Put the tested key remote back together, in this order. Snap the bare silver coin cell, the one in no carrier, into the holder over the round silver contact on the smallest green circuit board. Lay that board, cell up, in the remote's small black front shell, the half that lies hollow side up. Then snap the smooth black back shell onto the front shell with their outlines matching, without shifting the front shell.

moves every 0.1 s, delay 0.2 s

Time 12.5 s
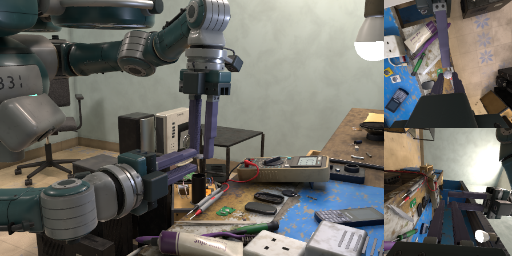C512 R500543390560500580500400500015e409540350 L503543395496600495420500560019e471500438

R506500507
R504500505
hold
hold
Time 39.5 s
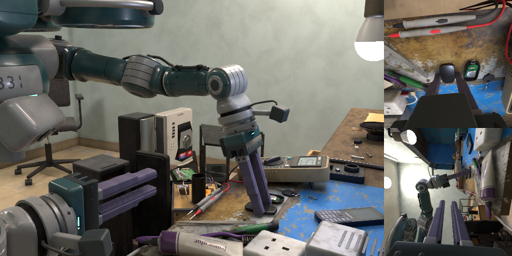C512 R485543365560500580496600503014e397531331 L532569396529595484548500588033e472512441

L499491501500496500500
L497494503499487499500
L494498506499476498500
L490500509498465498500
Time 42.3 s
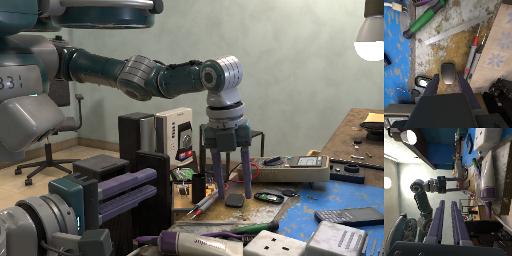C512 R485543365560500580496600503014e397531331 L520567406512599503403511521039e472513440

L500500496482501509500
L499500497489501506500
L499499498495501503500
hold
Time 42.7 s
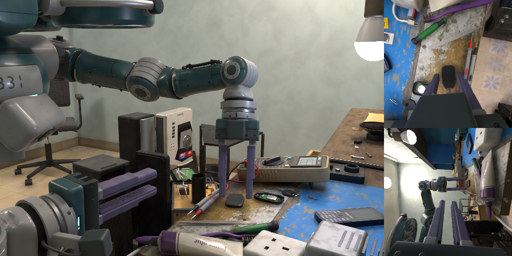C512 R485543365560500580496600503014e397531331 L520567404496596473402502522039e474514448

hold
L500501501
L500502501500501500500
L500504501
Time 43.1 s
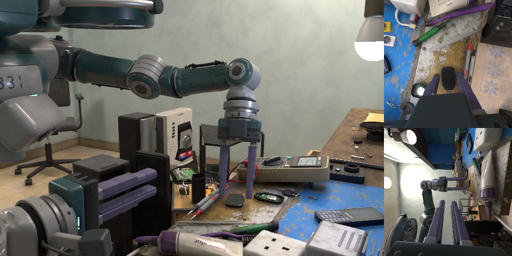C512 R485543365560500580496600503014e397531331 L520567404492594467403500522039e474513448

L500504500500501500500
L500504500
L500503500500501499486
hold
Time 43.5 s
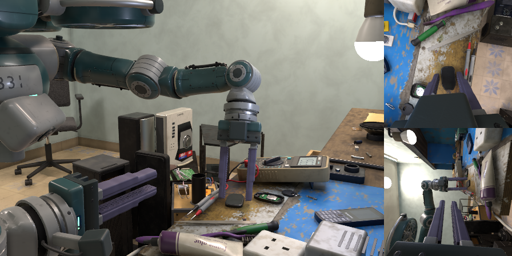C512 R485543365560500580496600503014e397531331 L520568404491594467403500523039e474513447

L500501501500500500500
L500500500
hold
hold
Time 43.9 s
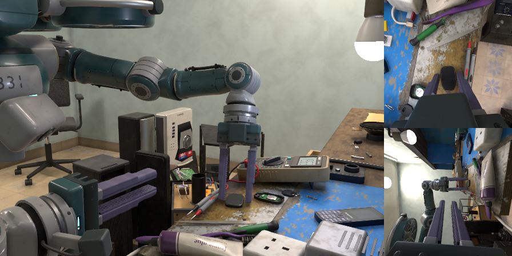C512 R485543365560500580496600503014e397531331 L520569404492594467403500524039e474514448

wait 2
L500499500
L500494500
L500488500500499500500
L502487499500496500500
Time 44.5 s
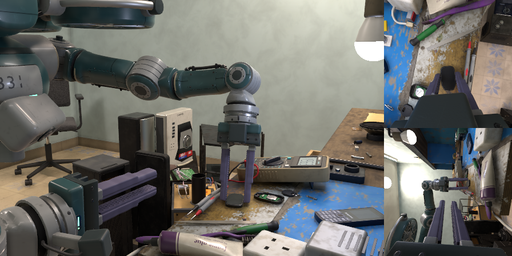C512 R485543365560500580496600503014e397531331 L520568404492594467403500524033e474514447

L503491498500491500500
L506495496500480500500e502509511
L510499493500469500500
L513501491500459500500
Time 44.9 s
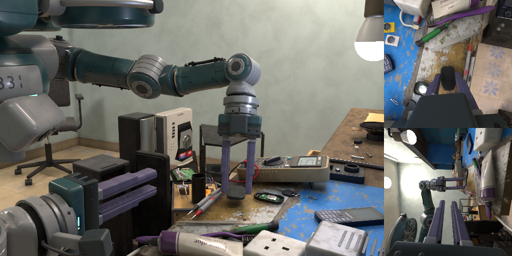C512 R485543365560500580496600503014e397531331 L520564404494594466402500518033e475513449

L515500489500453500500
L515499489499450500500
L515500489499452500500
L513500491500459500500
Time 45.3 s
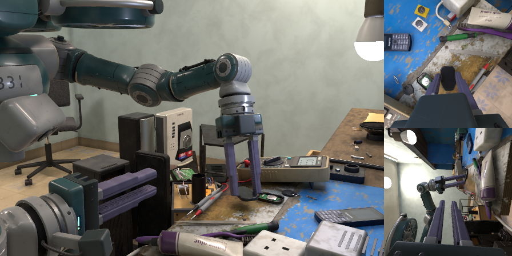C512 R485543365560500580496600503014e397531331 L524564401509594468404500474033e474518451

L510500493500468500500
L506499496500481499500
L503500498500491500500
L501500500500497500500
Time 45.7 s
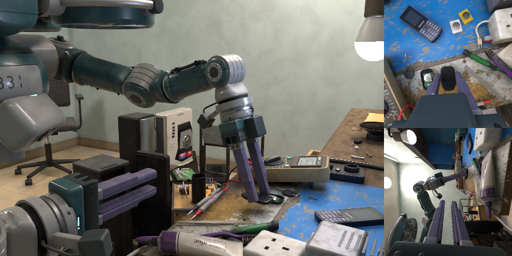C512 R485543365560500580496600503014e397531331 L530564397527594480441500419033e472517444

hold
hold
hold
L503500505
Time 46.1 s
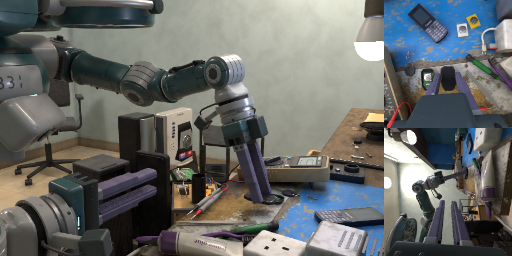C512 R485543365560500580496600503014e397531331 L531564396529594482448500415033e472516443

L507500511500499500500
L512500520
L515501525
L514503523
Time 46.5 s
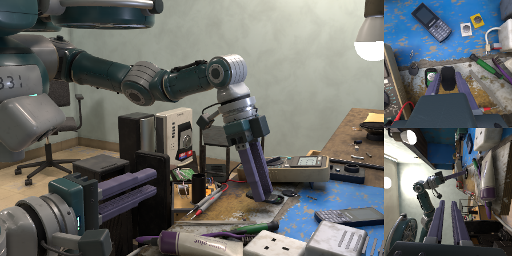C512 R485543365560500580496600503014e397531331 L533564399529594482448500414033e472516444

L510505516
L505506508
L501505503
L500504500
